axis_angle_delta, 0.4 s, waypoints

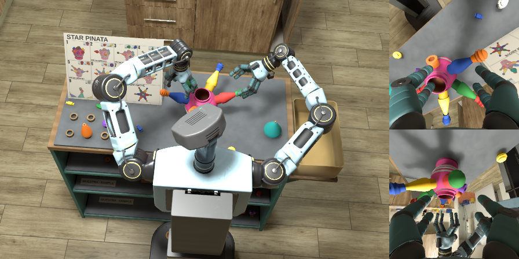R 500 -131 1096, -25 72 -65, -94 -33 -1, 84, tips 19 -50 131, 19 50 131, -19 49 131, -19 -49 131. L 461 102 1101, 1 -2 -100, 59 81 -1, 75, tips 19 45 131, 19 -46 131, -19 -46 131, -19 45 131. Base. Camera -635 45 2566, 53 -1 -85, 5 -100 4

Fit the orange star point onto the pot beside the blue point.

right position: -0.5 6.2 1.0; rotation: -0.66 -0.36 0.66 29.0; thumb: 0.0 0.0 0.0; index: 0.0 0.0 0.0; middle: 0.0 0.0 0.0; ring: 0.0 0.0 0.0
left position: -4.7 15.8 1.2; rotation: 0.04 0.01 -1.00 20.2; gripper: 7.5; thumb: 0.0 0.1 0.0; middle: 0.0 0.0 0.0; ring: 0.0 0.0 0.0
base: 0.0 0.0 0.0
